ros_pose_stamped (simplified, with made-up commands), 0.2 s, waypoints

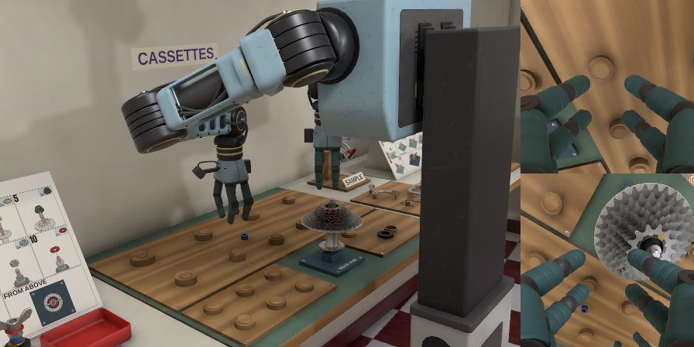R 270 -96 178, 0 1 -100, -56 83 1, 35, tips 18 -26 131, 19 25 130, -19 25 131, -19 -26 130. L 423 68 111, -1 0 -100, 94 -34 -1, 29, tips 19 23 131, 19 -23 131, -19 -23 131, -19 23 131. Base. Camera -427 887 530, 66 -71 -27, -74 -67 -4
right_pose: {position: {x: 0.2704, y: -0.0963, z: 0.1783}, orientation: {x: 0.293, y: -0.956, z: -0.003, w: 0.001}}
right_gripper: {position: 0.0354}
right_thumb: {thumb_x: 0.0183, thumb_y: -0.0263, thumb_z: 0.1306}
right_index: {index_x: 0.0186, index_y: 0.0253, index_z: 0.1305}
right_middle: {middle_x: -0.0186, middle_y: 0.0253, middle_z: 0.1305}
right_ring: {ring_x: -0.0186, ring_y: -0.0256, ring_z: 0.1305}
left_pose: {position: {x: 0.4233, y: 0.0679, z: 0.1113}, orientation: {x: -0.817, y: -0.576, z: 0.002, w: 0.005}}
left_gripper: {position: 0.0291}
left_thumb: {thumb_x: 0.0189, thumb_y: 0.0226, thumb_z: 0.1314}
left_index: {index_x: 0.0186, index_y: -0.0227, index_z: 0.1311}
left_middle: {middle_x: -0.0186, middle_y: -0.0230, middle_z: 0.1311}
left_ring: {ring_x: -0.0186, ring_y: 0.0228, ring_z: 0.1310}
base: {forward: 0.0000, left: 0.0000, turn_left: 0.000}

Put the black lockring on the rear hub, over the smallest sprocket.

right_pose: {position: {x: 0.2834, y: -0.1290, z: 0.1565}, orientation: {x: 0.391, y: -0.920, z: 0.001, w: 0.002}}
right_gripper: {position: 0.0369}
right_thumb: {thumb_x: 0.0183, thumb_y: -0.0268, thumb_z: 0.1308}
right_index: {index_x: 0.0186, index_y: 0.0264, index_z: 0.1306}
right_middle: {middle_x: -0.0186, middle_y: 0.0264, middle_z: 0.1306}
right_ring: {ring_x: -0.0186, ring_y: -0.0268, ring_z: 0.1306}
left_pose: {position: {x: 0.4502, y: 0.0118, z: 0.0901}, orientation: {x: -0.820, y: -0.573, z: 0.000, w: -0.001}}
left_gripper: {position: 0.0285}
left_index: {index_x: 0.0186, index_y: -0.0219, index_z: 0.1310}
left_middle: {middle_x: -0.0186, middle_y: -0.0231, middle_z: 0.1310}
left_ring: {ring_x: -0.0186, ring_y: 0.0220, ring_z: 0.1309}
base: {forward: 0.0004, left: 0.0000, turn_left: 0.001}
